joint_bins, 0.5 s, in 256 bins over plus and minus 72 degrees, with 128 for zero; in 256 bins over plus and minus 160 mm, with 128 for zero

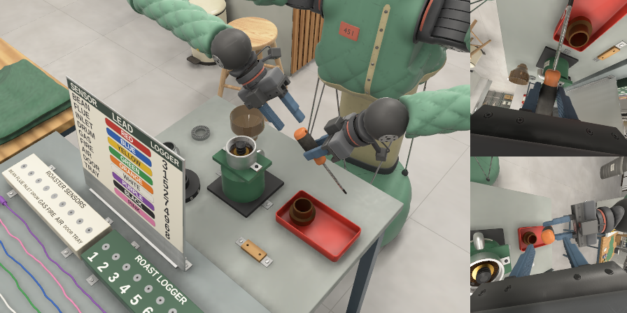R joints 108 43 -95 118 124 -52 61, 636 20 265, -7 66 -75, -8 74 67, 56. L joints 128 51 -126 126 -50 33 141, 629 84 195, 7 -69 -72, 100 6 4, 32. Torso joints 512. Camera 1343 394 989, -55 -42 -72, -56 83 -5

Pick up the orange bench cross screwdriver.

128 128 128 128 128 128 128 130 128 128 128 128 128 127 130 1 128
